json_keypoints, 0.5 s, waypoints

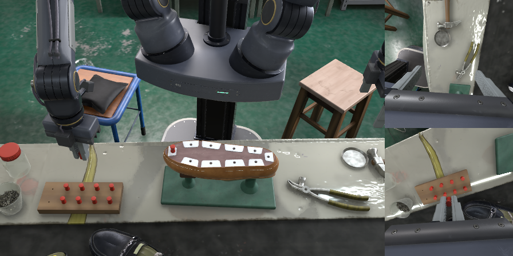R 522 -226 176, 0 0 -100, 0 100 0, 10. L 276 433 256, 0 0 -100, 98 19 0, 110. Base. Camera 1009 159 886, -66 -15 -74, -23 97 0
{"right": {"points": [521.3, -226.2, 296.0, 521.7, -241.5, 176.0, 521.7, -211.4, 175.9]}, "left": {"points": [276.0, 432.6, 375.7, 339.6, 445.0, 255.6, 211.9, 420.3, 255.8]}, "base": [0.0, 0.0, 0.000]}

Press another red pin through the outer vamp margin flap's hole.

{"right": {"points": [477.2, -31.3, 332.7, 477.4, -41.3, 212.7, 477.4, -21.3, 212.7]}, "left": {"points": [275.9, 432.6, 375.7, 339.5, 445.0, 255.6, 211.9, 420.4, 255.8]}, "base": [-0.1, -0.1, 0.000]}
